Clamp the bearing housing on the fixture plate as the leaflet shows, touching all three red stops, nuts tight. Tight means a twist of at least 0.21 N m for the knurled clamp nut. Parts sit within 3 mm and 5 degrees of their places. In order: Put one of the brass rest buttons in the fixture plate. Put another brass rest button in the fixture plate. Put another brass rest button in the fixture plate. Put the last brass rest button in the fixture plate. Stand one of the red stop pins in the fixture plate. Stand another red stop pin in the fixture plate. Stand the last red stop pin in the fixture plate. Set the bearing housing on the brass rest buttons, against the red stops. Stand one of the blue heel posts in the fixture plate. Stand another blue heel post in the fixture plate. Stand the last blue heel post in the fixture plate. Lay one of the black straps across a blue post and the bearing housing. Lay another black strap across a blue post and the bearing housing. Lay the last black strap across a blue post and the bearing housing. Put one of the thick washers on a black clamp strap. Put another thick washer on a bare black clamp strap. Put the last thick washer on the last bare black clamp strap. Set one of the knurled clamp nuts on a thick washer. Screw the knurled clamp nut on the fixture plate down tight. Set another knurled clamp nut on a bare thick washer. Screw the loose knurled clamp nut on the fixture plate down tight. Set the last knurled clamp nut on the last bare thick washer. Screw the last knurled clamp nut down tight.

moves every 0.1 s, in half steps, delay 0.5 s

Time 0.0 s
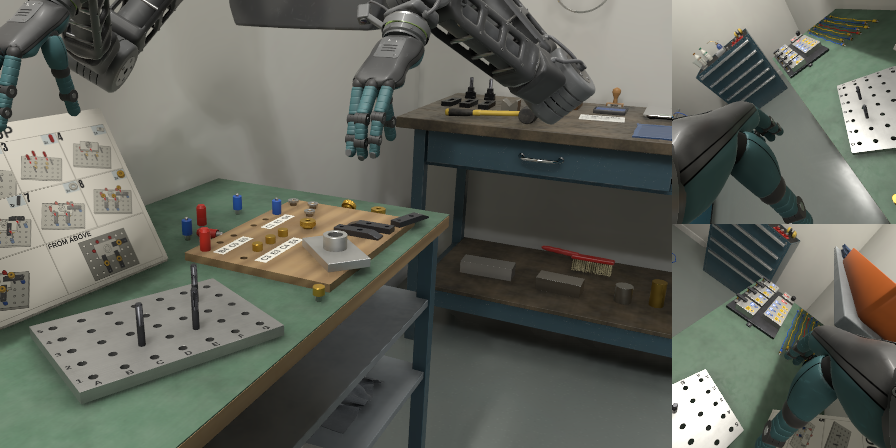C519 R410538464500600500455500411096t515488623i521606624m504606625r487607622e398530565 L515548478500600500546500589096t515512623i521394624m504394625r487393622e596538544

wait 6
Li499500500m500508500r500502501
Li497500500m500530494r500525500
Li495500500m501553474r501555484
Li495500500m502552453r502560458
Lm502531457r503539446
Lr502512463
Lr501502484
Lm500500498r500500495
Lm500500499
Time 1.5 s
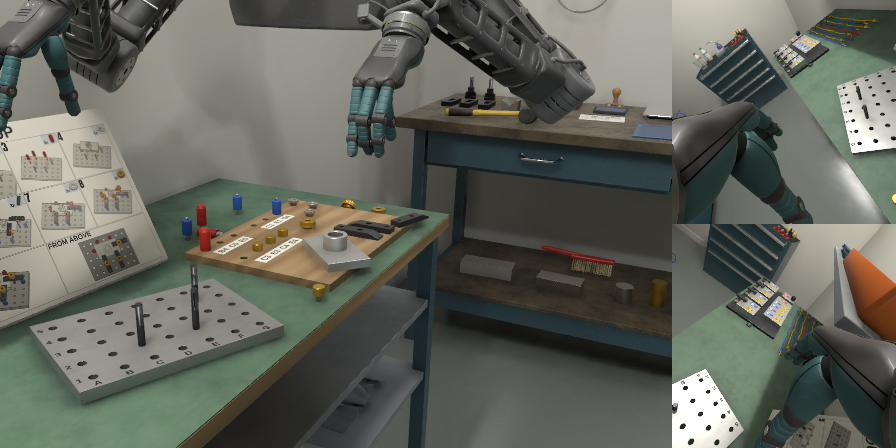C519 R410538464500600500455500411096t515488623i521606624m504606625r487607622e398530565 L515548478500600500546500589087t515512623i518395624m504426618r488421621e596538544

hold
hold
B506500508
B517500524
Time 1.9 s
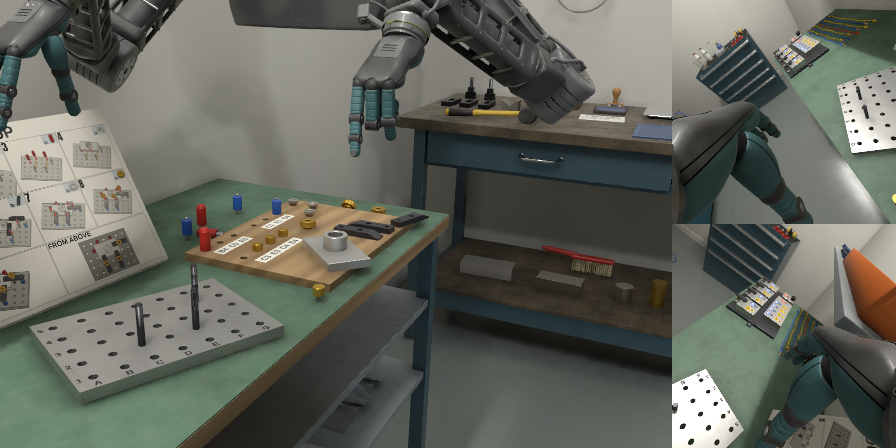C519 R410538464500600500455500411096t515488623i521606624m504606625r487607622e398530565 L515548478500600500546500589071t515512623i515395624m506457575r490459569e596538544

B530500542
B540499555
B545497561
B542495558
B533495547
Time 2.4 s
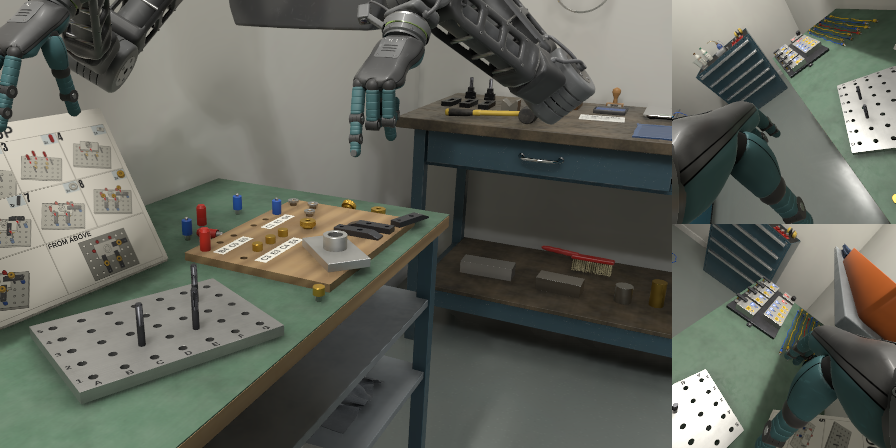C519 R410538463500600500455500410096t515488623i521606624m504606625r487607622e398530564 L515548478500600500546500589072t515512623i515395624m506457575r490460566e596538544

B520496529
hold
hold
hold
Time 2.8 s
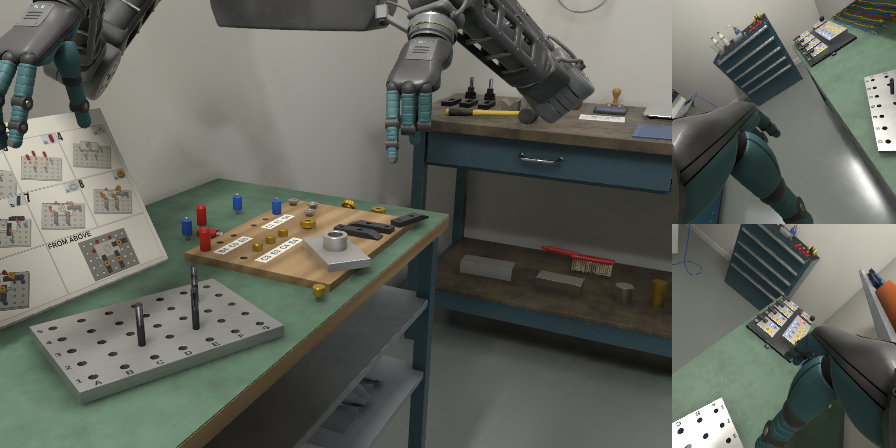C519 R426538436500600500471500404096t515488623i521606624m504606625r487607622e397530530 L527548468500600500530500595072t515512623i515395624m506457575r490460566e595538547

hold
hold
hold
hold
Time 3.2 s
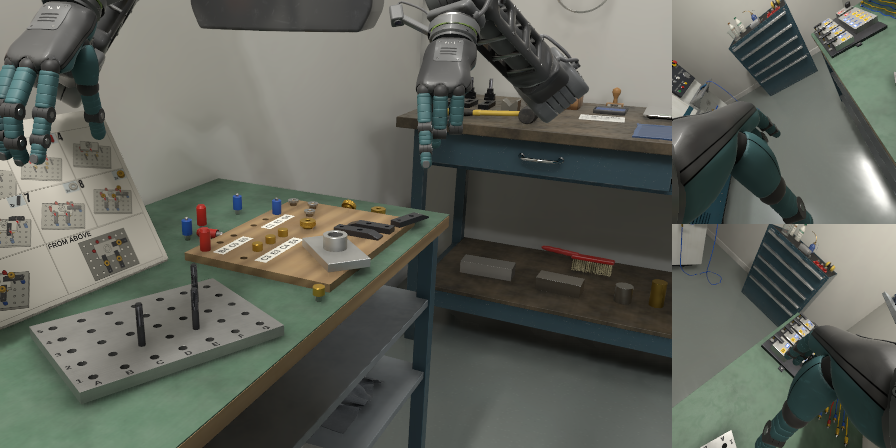C519 R433538425500600500478500402096t515488623i521606624m504606625r487607622e398530520 L532548465500600500523500597072t515512623i515395624m506457575r490460566e595538548

hold
hold
hold
R500498500 L500498500
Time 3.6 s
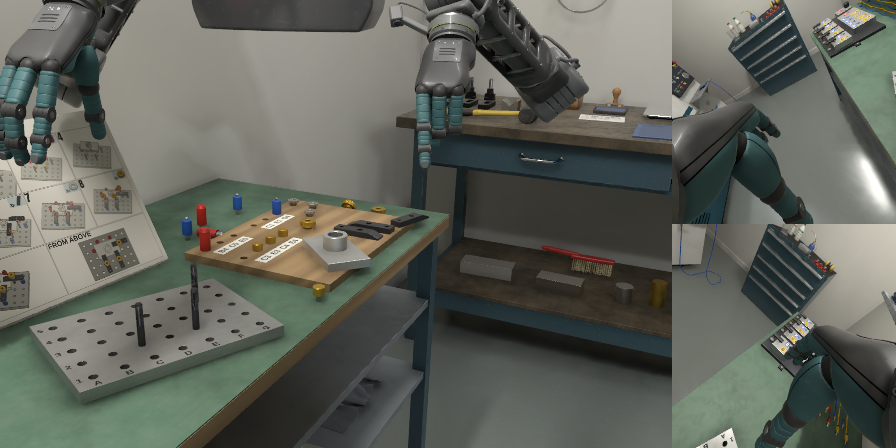C519 R433538426500600500478500403096t515488623i521606624m504606625r487607622e398530521 L532548465500600500523500597072t515512623i515395624m506457575r490460566e595538548

R500488500e500488500 L500488500e500488500
R500472500e500472500 L500472500e500472500
R500456500e500458500 L500458500e500460500
R500452500e500454498 L500452500e500456498
R500456500e500456500 L500456500e500456500
R500468500e500464502 L500468500e500462504
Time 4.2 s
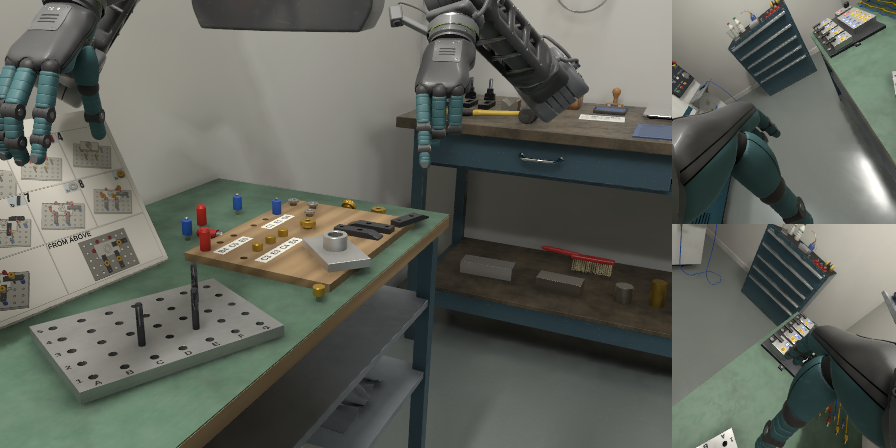C519 R433538426500600500478500403096t515488623i521606624m504606625r487607622e398530521 L532548465500600500523500597072t515512623i515395624m506457575r490460566e595538548

R500486500e500480502 L500486500e500478504
R500498500
hold
hold
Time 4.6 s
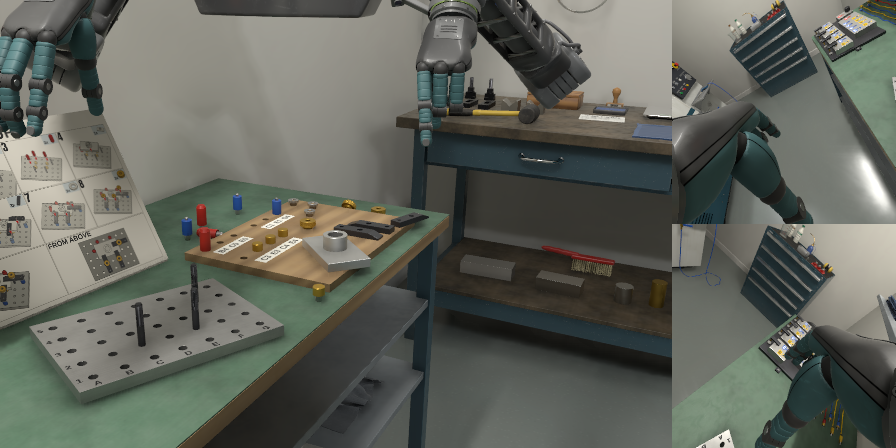C519 R433529426500600500478500403096t515488623i521606624m504606625r487607622e398520521 L532539465500600500523500597072t515512623i515395624m506457575r490460566e595529548

hold
hold
hold
hold
